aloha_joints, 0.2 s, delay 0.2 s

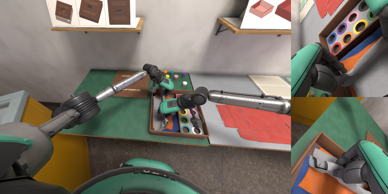R joints 86 52 -107 116 91 -36 -37, 378 -51 81, 10 1 -99, -4 100 1, 0, tips 15 41 125, 21 53 126, 4 51 126, -13 47 122, -28 49 109. L joints 57 14 -59 72 -112 63 132, 542 -52 76, 15 3 -99, -6 100 2, 0, tips 14 -36 123, 22 -48 125, 4 -46 126, -13 -47 122, -28 -49 109. Torso joints 273. Base. Head 8 46. Camera 120 11 560, 62 10 -78, 14 -99 -1
[1.001, 0.243, -1.025, 1.252, -1.955, 1.093, 2.304, 0.00, 0.014, -0.036, 0.123, 0.022, -0.048, 0.125, 0.004, -0.046, 0.126, -0.013, -0.047, 0.122, -0.028, -0.049, 0.109, 1.495, 0.899, -1.862, 2.024, 1.583, -0.626, -0.651, 0.00, 0.015, 0.041, 0.125, 0.021, 0.053, 0.126, 0.004, 0.051, 0.126, -0.013, 0.047, 0.122, -0.028, 0.049, 0.109, 0.273, 0.000, 0.000, 0.000, 0.140, 0.803]

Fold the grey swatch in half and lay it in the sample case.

[0.998, 0.178, -1.045, 1.172, -1.977, 1.051, 2.290, 0.00, 0.017, -0.052, 0.118, 0.020, -0.037, 0.120, 0.005, -0.041, 0.123, -0.013, -0.047, 0.122, -0.027, -0.050, 0.109, 1.480, 0.930, -1.898, 1.999, 1.616, -0.592, -0.739, 0.00, 0.017, 0.063, 0.116, 0.020, 0.038, 0.120, 0.005, 0.045, 0.123, -0.013, 0.047, 0.122, -0.028, 0.049, 0.109, 0.272, 0.000, 0.000, 0.000, 0.141, 0.803]
